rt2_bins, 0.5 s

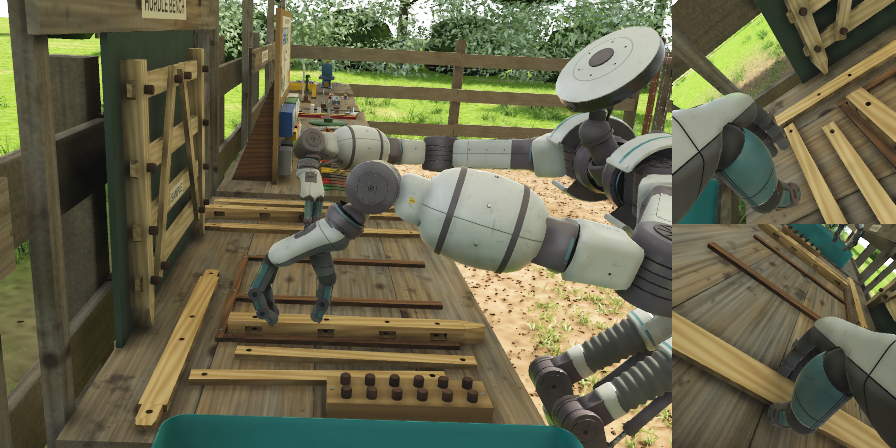R 837 -305 20, 0 0 -100, -1 100 0, 38, tips 21 27 153, 29 85 154, 5 86 154. L 860 546 135, 0 0 -100, -100 -1 0, 51, tips 21 -22 153, 30 -94 154, 6 -94 154. Base. Camera 834 1540 588, -3 -96 -29, -100 2 5

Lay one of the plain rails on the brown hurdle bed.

0 117 151 173 129 128 100 206 128 124 130 128 130 129 129 129 128 128 128 128 128 128 128 144 128 128 128 128 128 128 128 128 128 128 128 128
